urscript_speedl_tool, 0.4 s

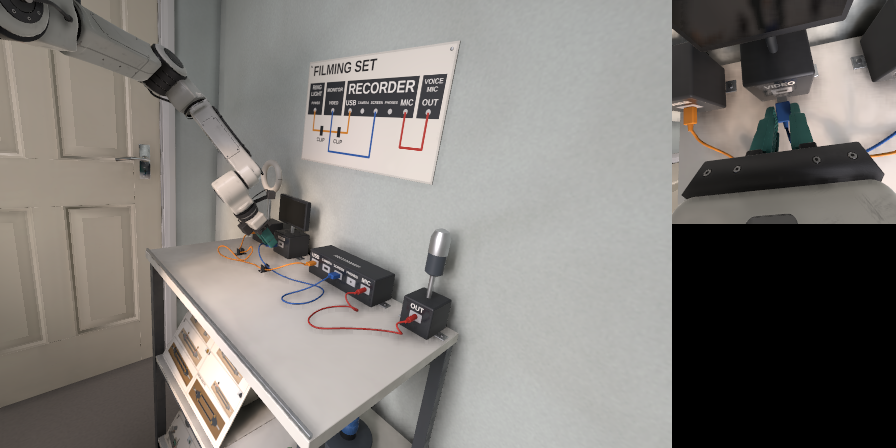R -175 327 960, 46 77 44, 69 0 -72, 20. Base. Camera 383, 3 25 97, 99 -12 0

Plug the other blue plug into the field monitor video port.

speedl(in_tool([0.003, -0.001, 0.006, -0.01, 0.00, 0.02]), a=5)
rq_move(255)
set_base([0.000, 0.000, 0.000])
